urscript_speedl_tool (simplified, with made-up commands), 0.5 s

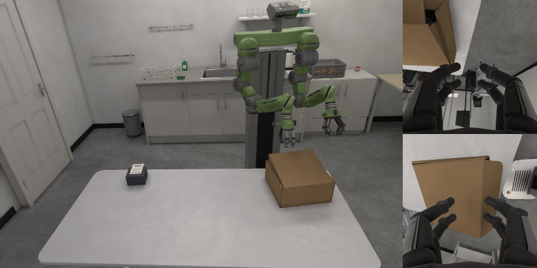R 459 826 1366, 2 98 -20, -9 20 98, 56, tips 19 -36 147, 18 36 147, -18 36 147, -18 -36 147. L 742 788 1382, 6 84 -55, 99 1 12, 35, tips 18 25 147, 18 -25 147, -18 -25 146, -18 25 147. Base. Camera 1102, -3 47 88, 100 6 0

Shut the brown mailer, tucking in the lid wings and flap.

right: speedl(in_tool([-0.001, -0.052, -0.078, -0.03, 0.00, 0.00]), a=5)
right: rq_move(142)
right: set_thumb([0.000, 0.000, 0.000])
right: set_index([0.000, 0.000, 0.000])
right: set_middle([0.000, 0.000, 0.000])
right: set_ring([0.000, 0.000, 0.000])
left: speedl(in_tool([0.000, 0.000, 0.000, 0.00, 0.00, 0.00]), a=5)
left: rq_move(184)
left: set_thumb([0.000, 0.000, 0.000])
left: set_index([0.000, 0.000, 0.000])
left: set_middle([0.000, 0.000, 0.000])
left: set_ring([0.000, 0.000, 0.000])
set_base([0.000, 0.000, 0.000])
